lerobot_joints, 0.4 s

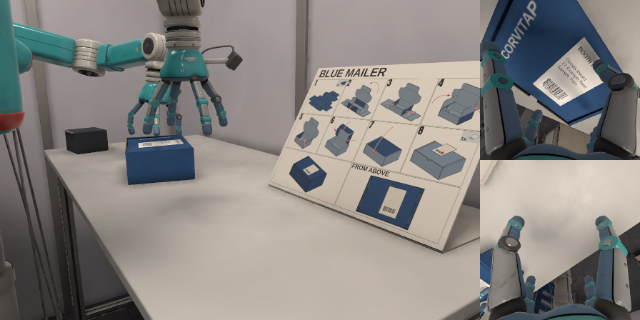R joints 113 83 -125 126 -80 59 54, 363 -340 167, 1 1 -100, -100 0 -1, 126, tips 0 -72 123, 73 0 123, 0 73 123, -73 0 123. L joints 74 16 -65 78 -101 98 58, 428 7 111, -13 4 -99, 95 -28 -14, 106, tips 0 67 121, 96 0 109, 0 -53 123, -93 0 111. Torso joints 519. Base. Camera 74 -947 244, 54 82 -21, 83 -55 -2
{"right_j1.pos": 112.9, "right_j2.pos": 82.9, "right_j3.pos": -124.7, "right_j4.pos": 125.7, "right_j5.pos": -80.4, "right_j6.pos": 58.5, "right_j7.pos": 53.6, "right_grip.pos": 100, "right_thumb_x.pos": 0.0, "right_thumb_y.pos": -72.4, "right_thumb_z.pos": 123.0, "right_index_x.pos": 72.5, "right_index_y.pos": 0.0, "right_index_z.pos": 123.3, "right_middle_x.pos": 0.0, "right_middle_y.pos": 72.8, "right_middle_z.pos": 123.2, "right_ring_x.pos": -72.8, "right_ring_y.pos": 0.0, "right_ring_z.pos": 123.0, "left_j1.pos": 74.5, "left_j2.pos": 15.7, "left_j3.pos": -64.6, "left_j4.pos": 78.1, "left_j5.pos": -100.5, "left_j6.pos": 98.4, "left_j7.pos": 57.5, "left_grip.pos": 84, "left_thumb_x.pos": 0.0, "left_thumb_y.pos": 67.2, "left_thumb_z.pos": 120.9, "left_index_x.pos": 96.1, "left_index_y.pos": 0.0, "left_index_z.pos": 108.7, "left_middle_x.pos": 0.0, "left_middle_y.pos": -52.7, "left_middle_z.pos": 123.3, "left_ring_x.pos": -92.9, "left_ring_y.pos": 0.0, "left_ring_z.pos": 111.5, "t1.pos": 519.5, "forward.pos": 0.0, "left.pos": 0.0, "turn_left.pos": 0.0}

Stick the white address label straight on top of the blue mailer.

{"right_j1.pos": 112.9, "right_j2.pos": 82.9, "right_j3.pos": -124.7, "right_j4.pos": 125.8, "right_j5.pos": -80.4, "right_j6.pos": 58.5, "right_j7.pos": 53.7, "right_grip.pos": 100, "right_thumb_x.pos": 0.0, "right_thumb_y.pos": -71.5, "right_thumb_z.pos": 122.9, "right_index_x.pos": 72.3, "right_index_y.pos": 0.0, "right_index_z.pos": 123.0, "right_middle_x.pos": 0.0, "right_middle_y.pos": 72.4, "right_middle_z.pos": 123.3, "right_ring_x.pos": -72.8, "right_ring_y.pos": 0.0, "right_ring_z.pos": 123.0, "left_j1.pos": 75.3, "left_j2.pos": 16.7, "left_j3.pos": -64.1, "left_j4.pos": 80.5, "left_j5.pos": -101.0, "left_j6.pos": 98.4, "left_j7.pos": 58.9, "left_grip.pos": 73, "left_thumb_x.pos": 0.0, "left_thumb_y.pos": 53.6, "left_thumb_z.pos": 123.3, "left_index_x.pos": 96.0, "left_index_y.pos": 0.0, "left_index_z.pos": 108.4, "left_middle_x.pos": 0.0, "left_middle_y.pos": -52.7, "left_middle_z.pos": 123.4, "left_ring_x.pos": -94.8, "left_ring_y.pos": 0.0, "left_ring_z.pos": 109.6, "t1.pos": 519.6, "forward.pos": 0.0, "left.pos": 0.0, "turn_left.pos": 0.0}
